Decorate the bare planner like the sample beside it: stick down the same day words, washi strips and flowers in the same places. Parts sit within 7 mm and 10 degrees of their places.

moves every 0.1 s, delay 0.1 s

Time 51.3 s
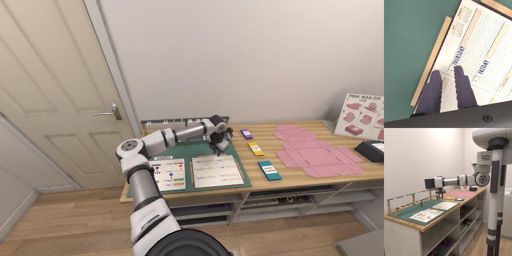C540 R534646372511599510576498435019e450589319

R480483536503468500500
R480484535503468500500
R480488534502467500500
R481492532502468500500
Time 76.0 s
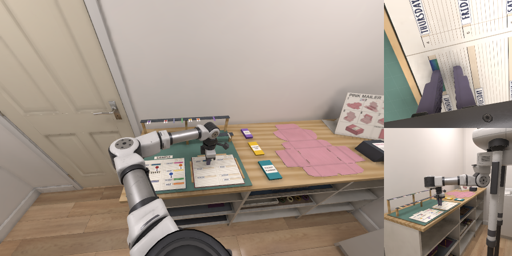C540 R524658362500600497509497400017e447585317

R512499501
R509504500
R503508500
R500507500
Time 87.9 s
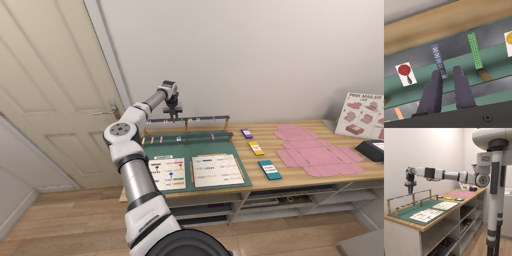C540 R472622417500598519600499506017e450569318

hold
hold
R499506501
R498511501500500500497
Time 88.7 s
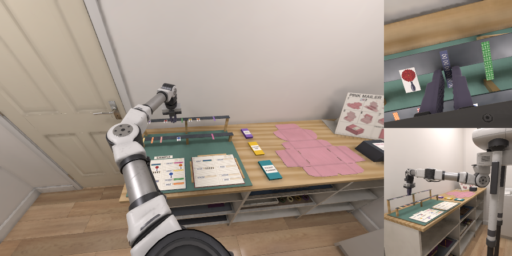C540 R470625419498598520599500510010e450571318

R500501500500500500497
hold
hold
R500499500
R500494499
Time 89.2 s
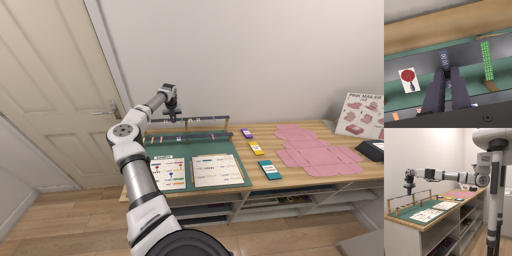C540 R470626419498598521599500510010e450571318

R501490496500502500500
R508495487500510500500
R517505476500519500500
R525515464500524500500
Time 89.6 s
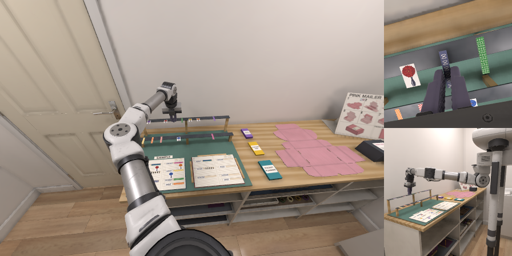C540 R473624415500598521600500501010e446570315

R530519455501525500500
R533519451501525500500
R534519451500525500500
R534520451499525500500
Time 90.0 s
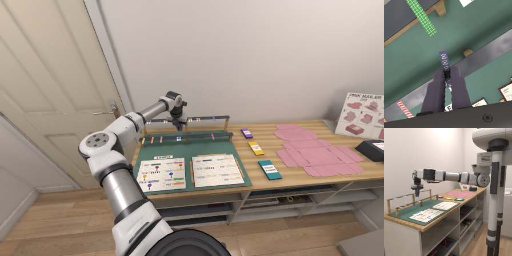C540 R483630399506598521595501470010e437572307

R533520451499526499500
R533518450499526499500
R533518450500525500500
R534517450500525500500
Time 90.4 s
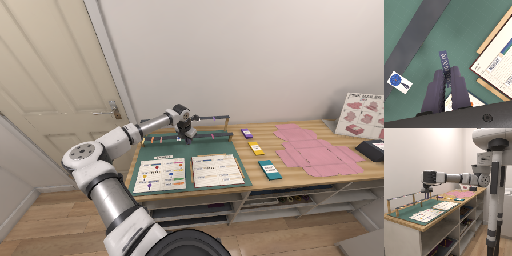C540 R497638379513598516578500437010e430575301

R534517450499525500500
R533517450499525500500
R533517450500525499500
R531516453500525499500
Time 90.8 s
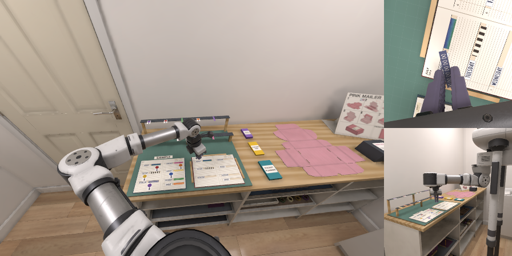C540 R511645358517598511551501414010e428579298

R527516458500524500500e503512506
R519517470499522500500
R511517483499518500500
R504511493499510500500
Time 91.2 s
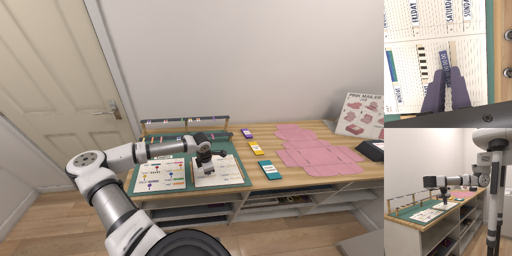C540 R523652341520598504518500402010e429583300

hold
hold
R500500501500500500500
hold
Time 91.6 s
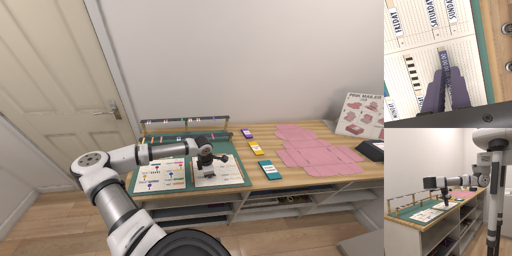C540 R524655339520598502509500400010e430585301

R500504501
R500507501
R500507501
R500503500500500500507
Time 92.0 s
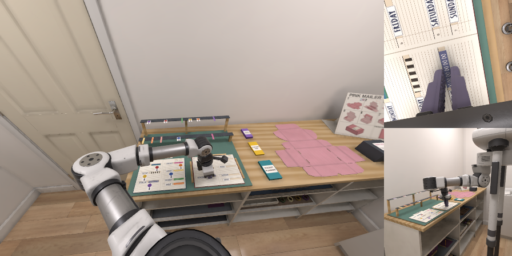C540 R524657339520598501509500400010e430585301

R500501500
hold
hold
R500499500
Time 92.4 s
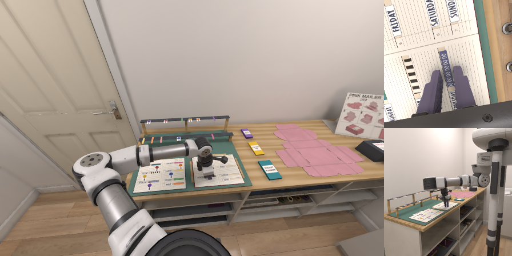C540 R524658339520598501509500400017e430586301

R500495500
R500492500
R499494500
hold
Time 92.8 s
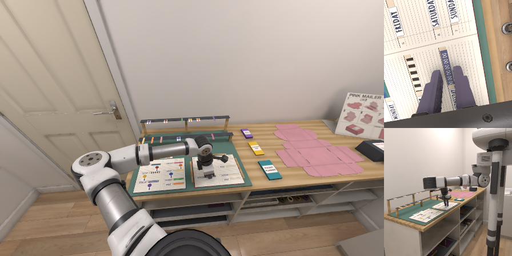C540 R524656339520598502509500400017e430585301

hold
hold
R497502493497500511500
R493504487495501521500
R495505490496501517500
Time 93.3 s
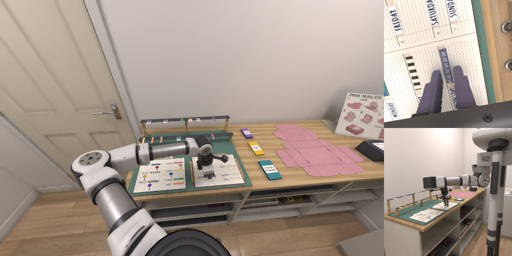C540 R523656338515599500509498400017e432583303

R498506496
R499508499
R500508500500500500500
R500507500
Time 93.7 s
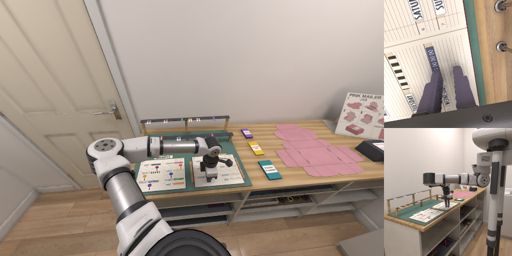C540 R522658336501600497509497400017e438579309

R500506500
R501502500
R503498500
R509498501
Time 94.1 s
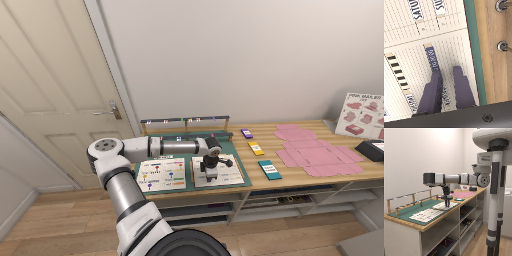C539 R522658336500600497509497400017e438579309

R513499501
R510504501
R503508501
R500507500
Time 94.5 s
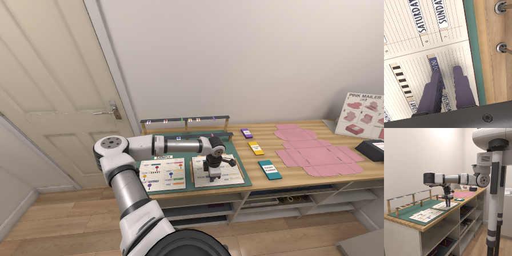C540 R525658336500600497509497400016e441579312

R500506500
R502502500
R504498500
R509498501
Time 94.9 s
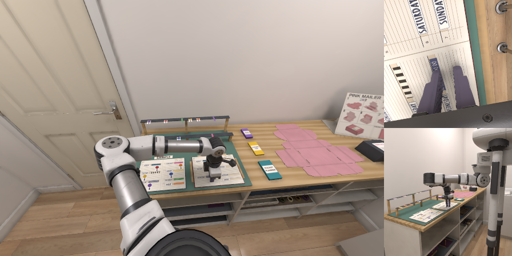C540 R526658336500600497509497400017e441579312

R512500501
R509504501
R504507500
R501507500
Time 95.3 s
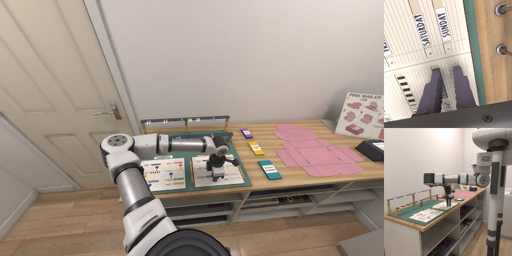C540 R529658336500600497509497400016e444579314

hold
hold
R500499500
R500492502499498499500
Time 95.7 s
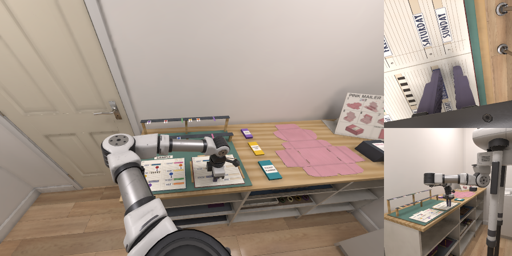C539 R530658337500600497509497400017e444579315

R502487512500487498500
R503486523501475497500
R504486536501469496500
R504485545502468496500e505500504
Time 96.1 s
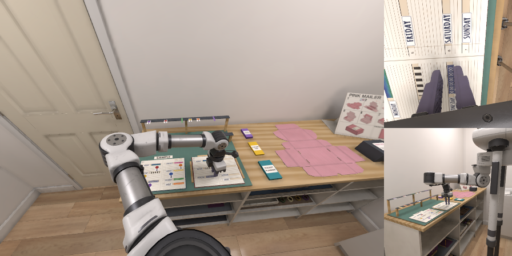C540 R530653343504600498532497405017e444578314

R505483548503468497500e509500507
R505482548503467497500
R505482548504468497500
R503483549504468498500
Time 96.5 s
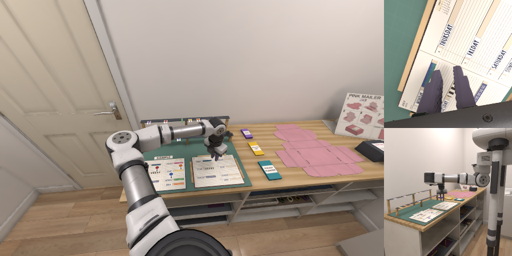C540 R532647363508600505572497431017e447578317

R504483549504468499500
R504484549504468499500
R503487547505468500500
R502491543505468500500
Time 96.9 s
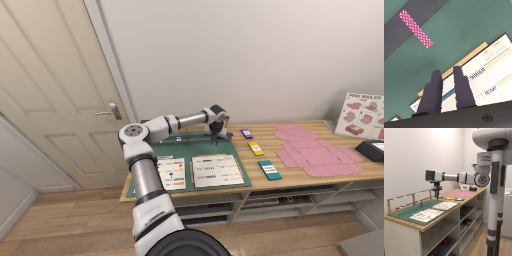C540 R534640383506599514595499470017e456575322

R501495534504472501500
R501498524504477501500
R500500513503486501500
hold
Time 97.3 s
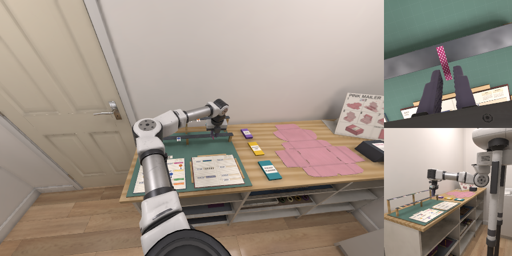C540 R534637396498598520600500507017e465573326

hold
hold
hold
R499506499
R499511499500500500497
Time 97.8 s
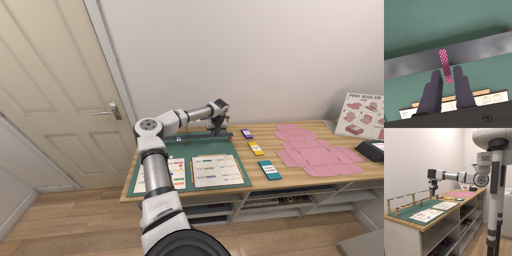C540 R534638397498598521600500509017e466572326

R499510500
R500505500
R500502500500500500496
hold
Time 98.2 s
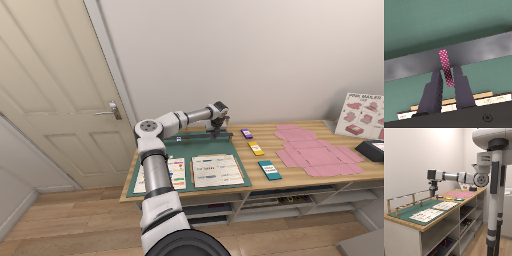C540 R534641396498598521600500509013e465574327

R500500500500500500497
hold
R500500500500500500497
hold
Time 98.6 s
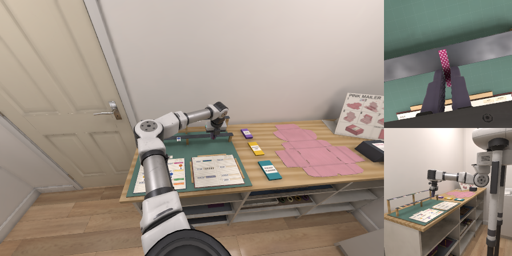C540 R534641396498598521600500509010e465574326

hold
R500499500
R500494499
R501489497500503500500
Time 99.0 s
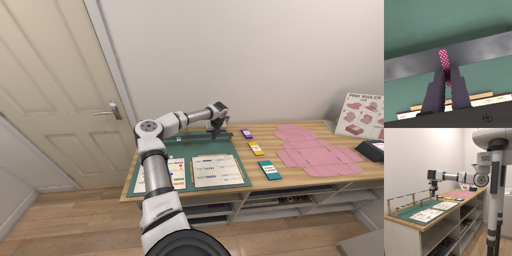C540 R534641396498598521600501509010e466574327

R505489492500513499500
R510496487500525499500
R514503481500531500500
R517507477500532500500
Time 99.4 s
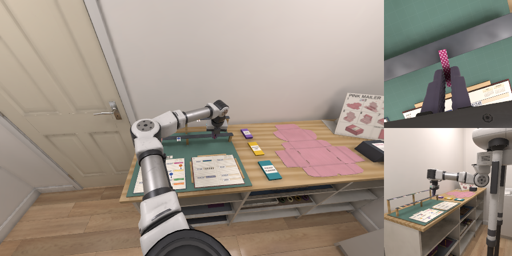C540 R536638393502598521600500491010e463573326

R518510475500532500500
R517513476500532500500
R516515476500532500500
R516516476500532499500
